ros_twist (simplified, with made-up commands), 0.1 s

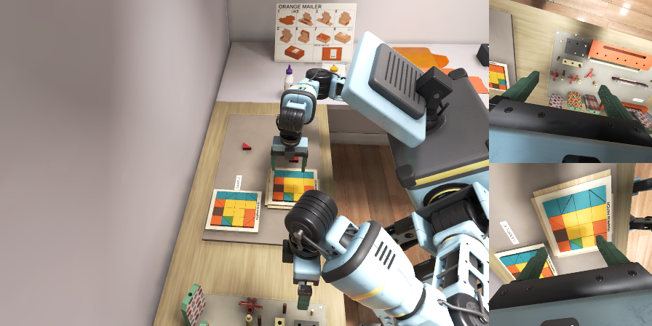R 484 -72 934, 1 1 -100, -100 1 -1, 90. L 451 435 1124, 0 0 -100, 0 100 0, 110. Base. Camera 502 810 1831, 11 -70 -70, -99 -11 -4

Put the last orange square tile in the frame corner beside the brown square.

right_twist: {linear: {x: -0.074, y: -0.114, z: 0.154}, angular: {x: 0.00, y: 0.00, z: 0.00}}
right_gripper: {position: 0.090}
left_twist: {linear: {x: 0.000, y: 0.000, z: 0.000}, angular: {x: 0.00, y: 0.00, z: 0.00}}
left_gripper: {position: 0.110}
cmd_vel: {linear: {x: 0.000, y: 0.000}, angular: {z: 0.00}}
